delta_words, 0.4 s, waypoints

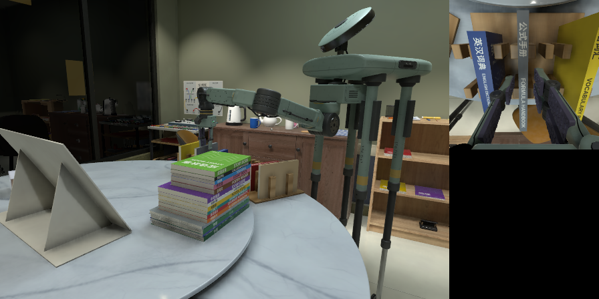R -87 269 1364, 0 100 0, -86 -1 51, 31. Base. Camera 379, 0 21 98, 100 -1 0

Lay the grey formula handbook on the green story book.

R down 3 away 1 close 31 B500500500
